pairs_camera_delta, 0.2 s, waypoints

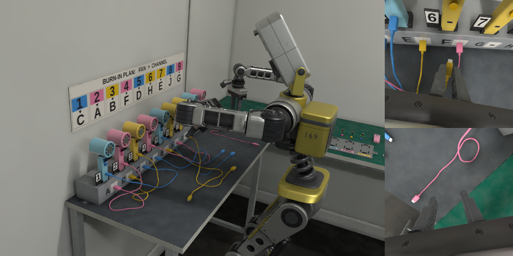R 230 -103 1949, -5 92 38, -46 -36 81, 42. L -12 30 1721, -51 59 63, 61 -28 74, 11. Base. Camera 808, 6 -92 -39

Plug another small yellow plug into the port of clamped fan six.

R: position x=+0 y=+1 z=+0 | L: position x=-44 y=-19 z=+21 rotation rx=+0.6 ry=-9.7 rz=-3.7 grip=-11 | base forward=+0 left=+0 turn_left=+0.0
